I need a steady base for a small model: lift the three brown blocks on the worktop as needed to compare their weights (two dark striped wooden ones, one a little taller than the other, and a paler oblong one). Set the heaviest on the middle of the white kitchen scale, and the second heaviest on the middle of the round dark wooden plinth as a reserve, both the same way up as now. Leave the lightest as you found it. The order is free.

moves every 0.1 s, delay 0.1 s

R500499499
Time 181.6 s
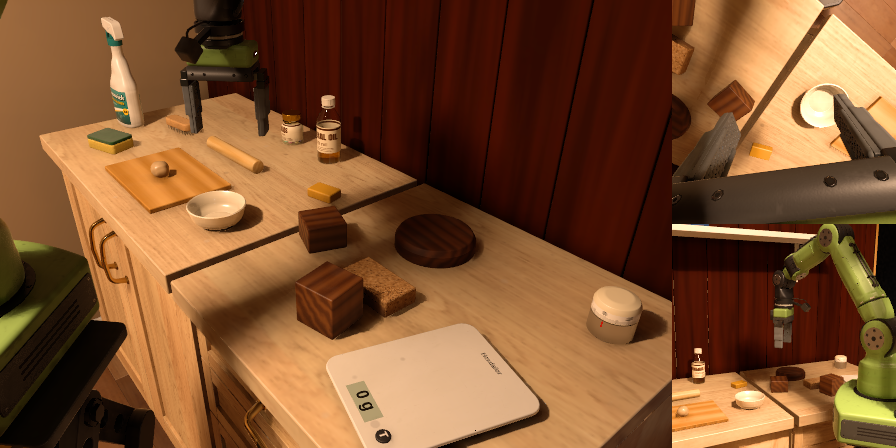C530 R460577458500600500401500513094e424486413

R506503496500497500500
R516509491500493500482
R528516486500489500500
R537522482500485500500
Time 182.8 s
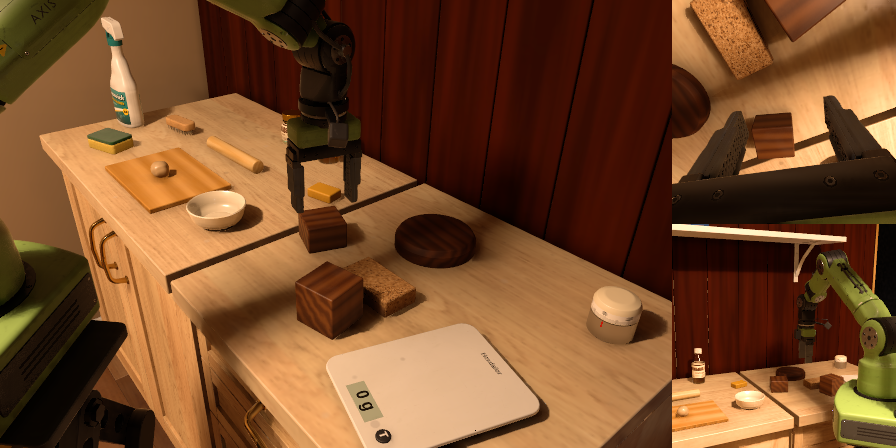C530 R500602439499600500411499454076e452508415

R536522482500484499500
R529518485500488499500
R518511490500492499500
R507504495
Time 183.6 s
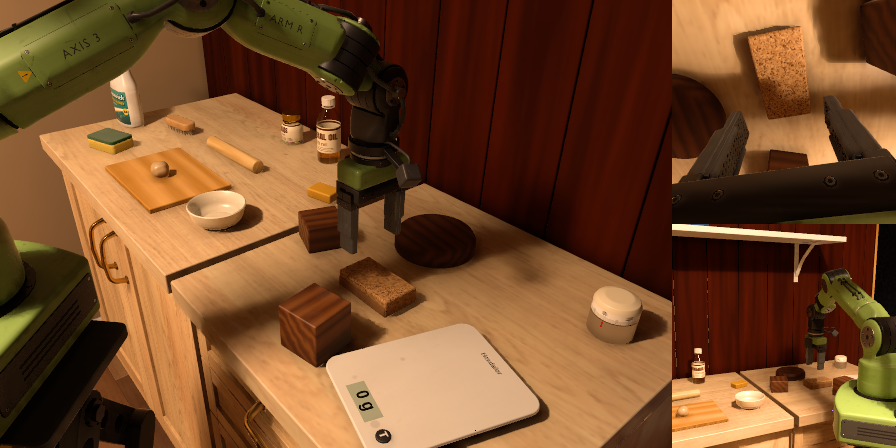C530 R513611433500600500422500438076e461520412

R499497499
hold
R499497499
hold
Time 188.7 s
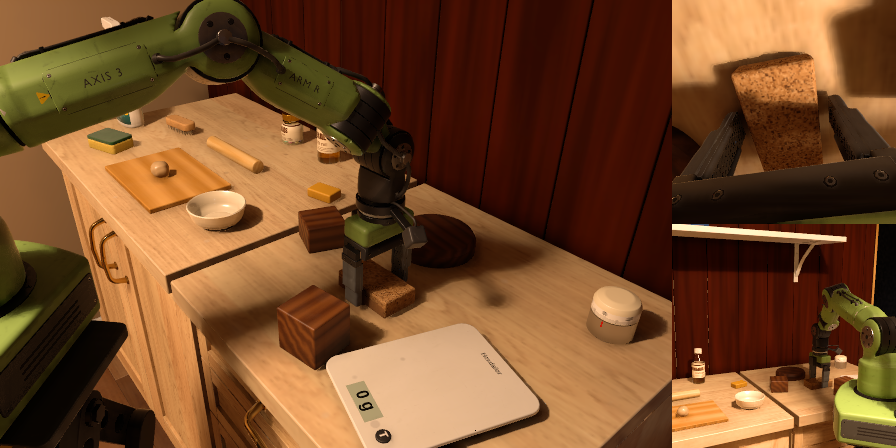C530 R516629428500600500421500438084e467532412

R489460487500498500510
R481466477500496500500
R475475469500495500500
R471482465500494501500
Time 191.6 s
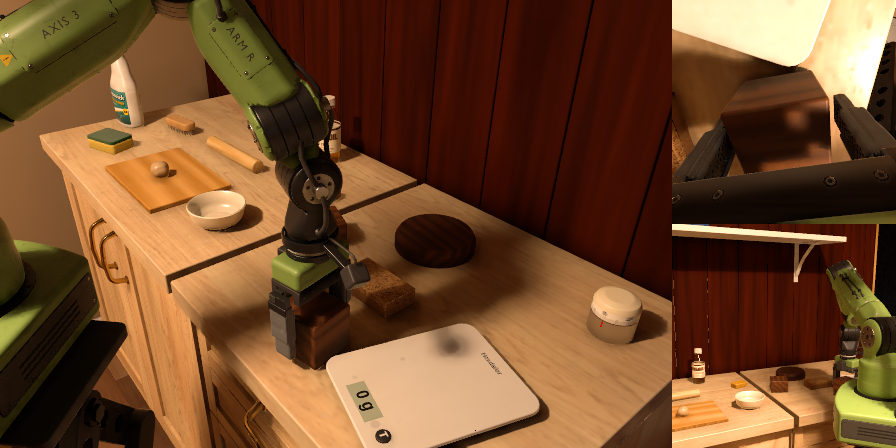C530 R492627399500600500434500425094e460514409

hold
hold
R500499499500500500460
R499499499500500500490
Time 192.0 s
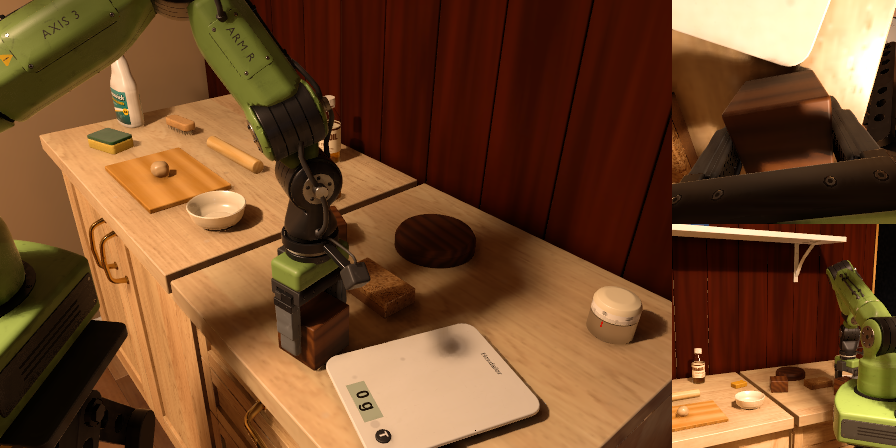C530 R492627399500600500434500425074e460514408

R499499499500500500490
R499497499500500500490
R500490500
R500481500
R499476499
R499475499
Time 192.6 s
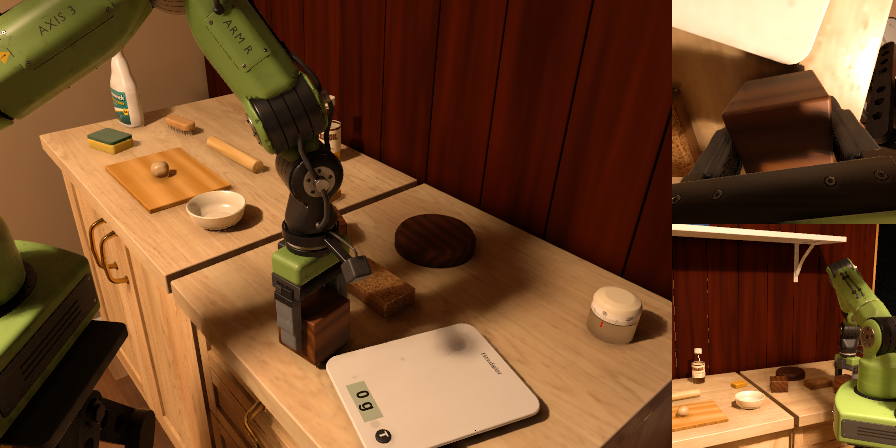C530 R493622399500600500434500425074e458510408

R499483499
hold
hold
hold
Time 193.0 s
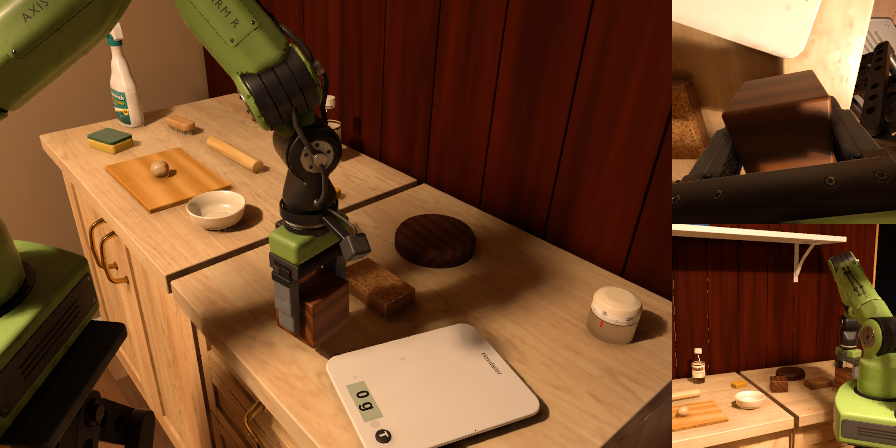C530 R492617399500600500434500425074e456507407

hold
R510496494
R522494488
R533493481500499500500
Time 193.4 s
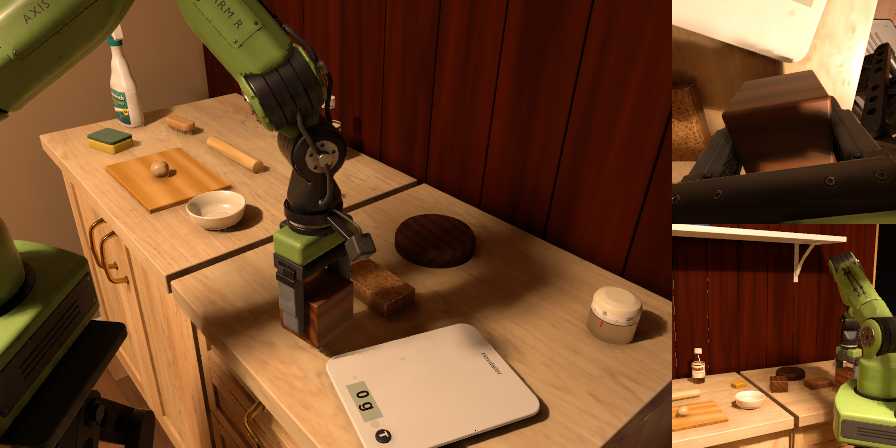C530 R495617398500600499434500425074e457507407

R540494478
R544495477
R544497477
R543498476500499499500
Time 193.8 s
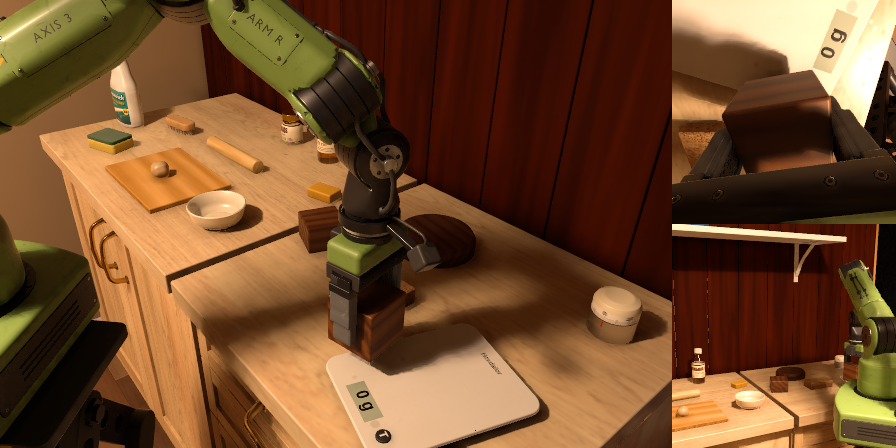C530 R514615388500600499435499424074e466516395

R542499477
R537502480
R530506484
R519510490501499499500
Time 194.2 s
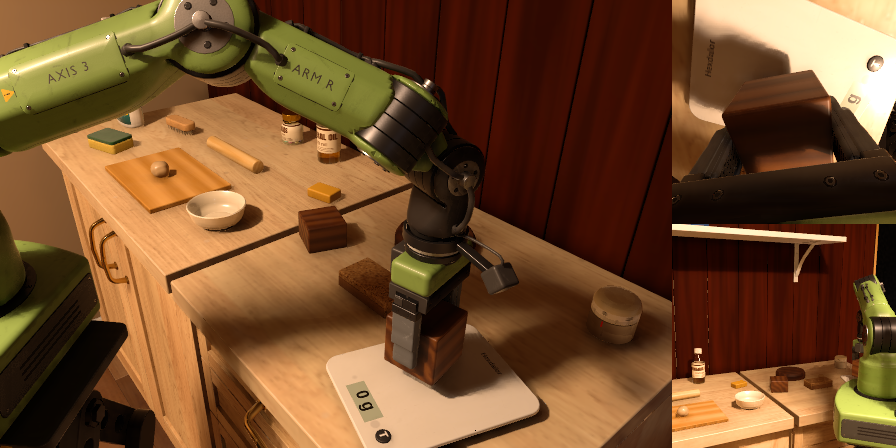C530 R528616381500600499435499424074e473525385

R509513495
R502512499
R500508500
R499503500
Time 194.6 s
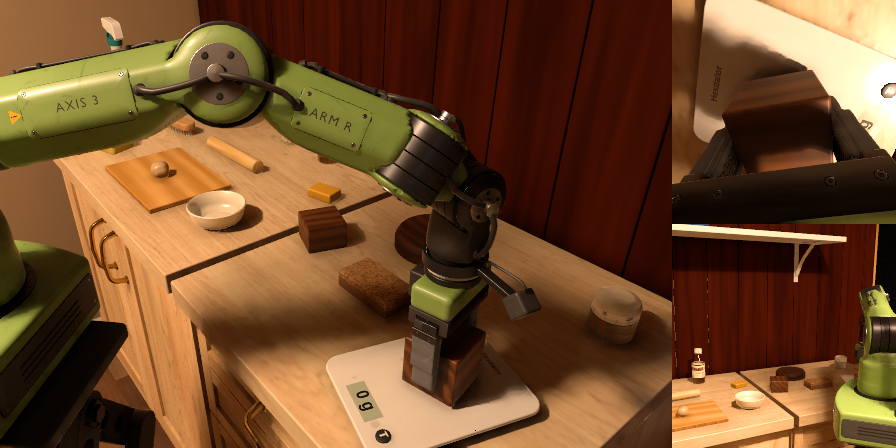C530 R532622378500600500436500423074e476534380

R499500500
hold
hold
R499499500500500500520
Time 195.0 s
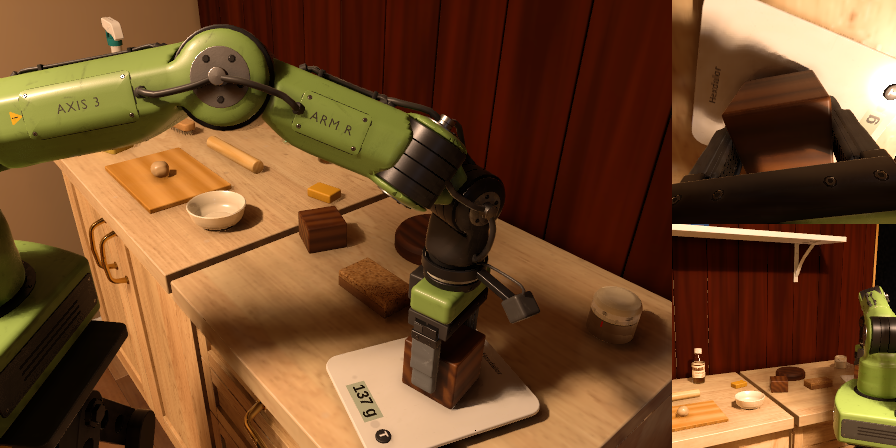C530 R532622379500600500436500423074e476535380

hold
hold
hold
hold
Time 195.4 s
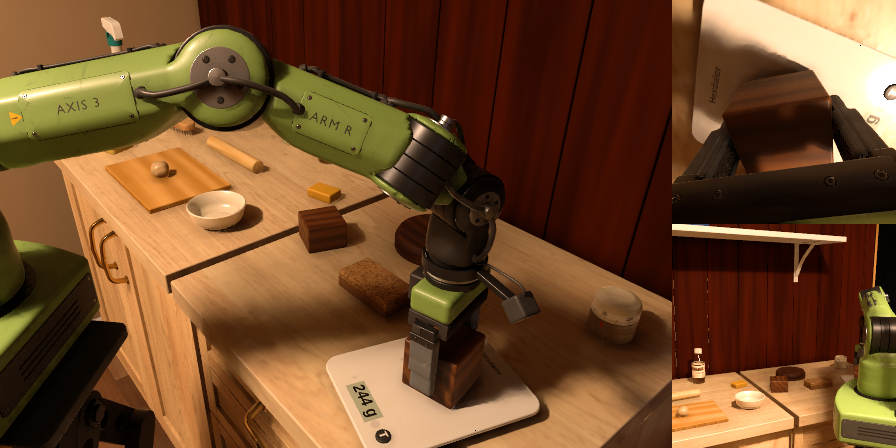C530 R532623379500600500436500423090e476535380

hold
R499492500
R499479500
R498465502500499499500
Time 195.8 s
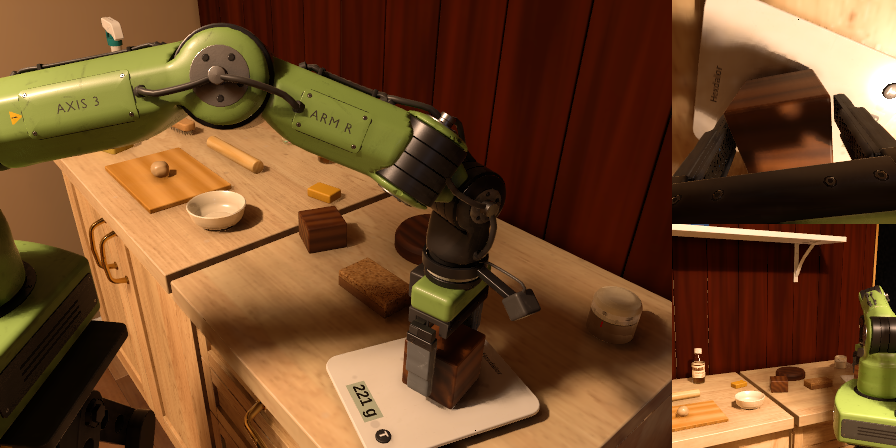C530 R532621379500600500436500423094e476535380

R494455507499498499500
R488460518497494497500
R480476532496489495500
R474492542495485493500
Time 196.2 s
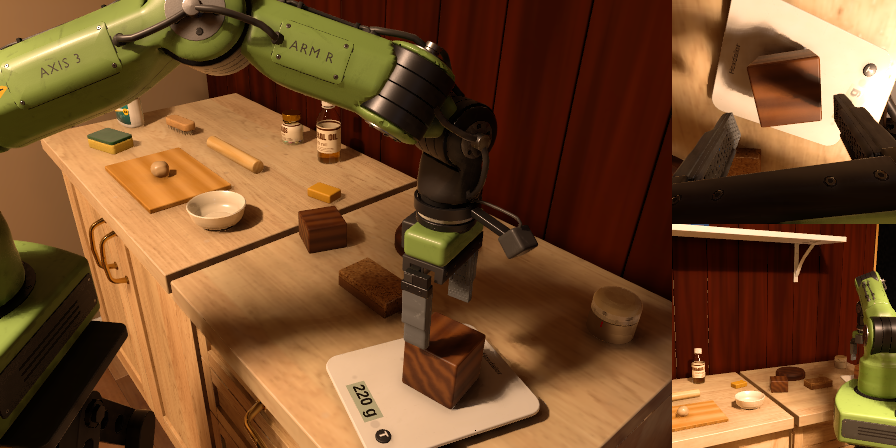C530 R529606383504600498441500420094e471522385

R472500545495484492500
R473502545495484491500
R473503545495484491500
R473503545496484491500
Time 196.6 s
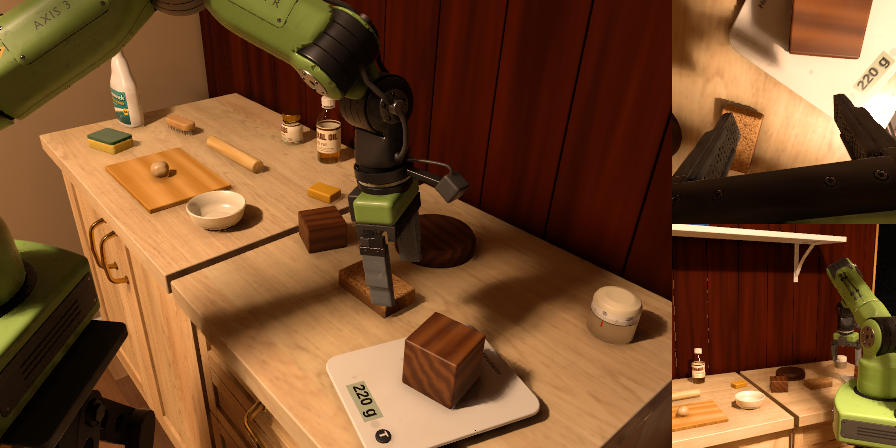C530 R519606402517598493460501408094e459512408

R472503546497484490500e463490537
R473502546497484490500e463492533
R472503547498484490500e464495531
R473503546498484490500
